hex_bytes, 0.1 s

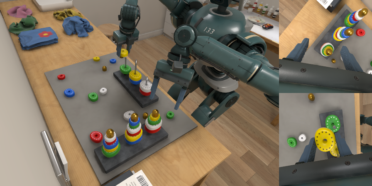R -47 504 811, -12 98 17, 80 0 59, 44. L 109 444 437, -20 91 -36, -88 -1 47, 77. Base. Camera 700, 4 69 72, 100 -6 0

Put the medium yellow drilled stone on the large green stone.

81E83880E800800800AFA8008008008008008004D0800800800
